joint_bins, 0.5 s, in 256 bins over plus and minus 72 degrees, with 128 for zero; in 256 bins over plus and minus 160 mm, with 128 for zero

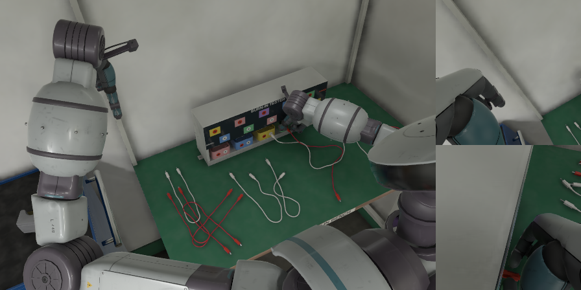R joints 54 33 -49 77 30 -87 136, 813 -286 43, 37 34 -86, -9 -91 -40, 7, tips 24 38 133, 26 78 135, 9 54 91. L joints 86 54 -35 101 64 -104 30, 688 376 605, 0 0 -100, -100 0 0, 84, tips 22 14 152, 22 -126 154, 8 -55 93. Torso joints 553. Base. Camera -124 405 1190, 64 -25 -73, -43 -90 -8

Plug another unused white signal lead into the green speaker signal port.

127 130 129 132 129 126 129 16 128 128 128 128 128 128 128 128 129 128 128 128 128 128 128 128 179 128 128 128 128 128 128 128 128 128 128 128 128 128
